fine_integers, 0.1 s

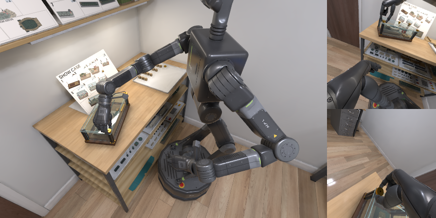R 514 130 129, 3 4 -100, 21 98 4, 11, tips 14 28 124, 15 64 125, 7 44 71, -10 42 63, -21 40 57. L 154 259 54, -21 -73 -66, -97 9 21, 96, tips 15 12 123, 21 -106 124, 4 -106 125, -13 -107 122, -28 -104 102. Base. Camera 286 685 804, -8 -71 -70, -99 10 1
51422,13001,12896,3266,30981,601,1119,1416,2811,12450,1503,6433,12528,693,4428,7121,-986,4201,6313,-2123,4037,5650,15360,25873,5424,16574,-16541,5139,9600,1505,1199,12309,2110,-10566,12424,400,-10619,12530,-1254,-10691,12154,-2813,-10437,10222,0,0,0

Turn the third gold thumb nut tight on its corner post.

51346,13007,12914,3276,30980,602,1754,1316,2411,12350,1542,6969,12522,690,4423,7126,-991,4197,6229,-2171,4038,5657,15326,25880,5427,16579,-16548,5141,9600,1502,1195,12310,2112,-10563,12424,400,-10617,12531,-1257,-10692,12153,-2815,-10435,10223,-5,3,1
